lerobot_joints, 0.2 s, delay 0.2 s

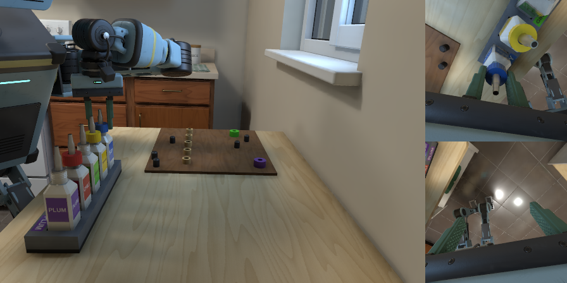R joints 152 62 -77 124 -56 112 -110, 358 -279 1041, 0 0 -100, 0 -100 0, 110. L joints 129 40 -75 128 104 -102 -122, 383 146 922, 0 0 -100, -53 -85 -1, 33. Torso joints 293. Base. Camera 1062 -317 1153, -56 76 -32, 80 60 4
{"right_j1.pos": 152.3, "right_j2.pos": 62.2, "right_j3.pos": -77.4, "right_j4.pos": 124.0, "right_j5.pos": -56.2, "right_j6.pos": 111.9, "right_j7.pos": -110.0, "right_grip.pos": 100, "left_j1.pos": 129.4, "left_j2.pos": 40.1, "left_j3.pos": -75.1, "left_j4.pos": 128.2, "left_j5.pos": 104.5, "left_j6.pos": -102.0, "left_j7.pos": -121.9, "left_grip.pos": 30, "t1.pos": 293.3, "forward.pos": 0.0, "left.pos": 0.0, "turn_left.pos": 0.0}

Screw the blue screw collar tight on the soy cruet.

{"right_j1.pos": 152.3, "right_j2.pos": 62.2, "right_j3.pos": -77.4, "right_j4.pos": 124.0, "right_j5.pos": -56.2, "right_j6.pos": 111.9, "right_j7.pos": -109.9, "right_grip.pos": 100, "left_j1.pos": 129.1, "left_j2.pos": 40.4, "left_j3.pos": -75.0, "left_j4.pos": 128.4, "left_j5.pos": 104.3, "left_j6.pos": -101.5, "left_j7.pos": -122.3, "left_grip.pos": 40, "t1.pos": 293.2, "forward.pos": 0.0, "left.pos": 0.0, "turn_left.pos": 0.0}
